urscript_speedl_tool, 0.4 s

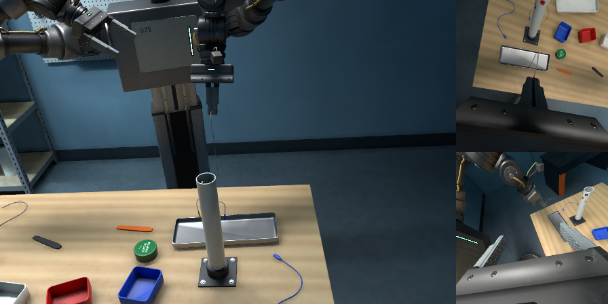R -309 294 1077, 81 57 -11, -21 11 -97, 110. L -79 465 979, -8 91 -40, -100 -6 6, 3. Camera 808, -4 52 85, 100 8 0

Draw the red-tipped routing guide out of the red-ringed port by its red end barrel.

speedl(in_tool([0.000, 0.000, 0.000, 0.00, 0.00, 0.00]), a=5) # right
rq_move(0) # right
speedl(in_tool([0.002, 0.004, 0.007, 0.00, 0.00, 0.05]), a=5) # left
rq_move(255) # left
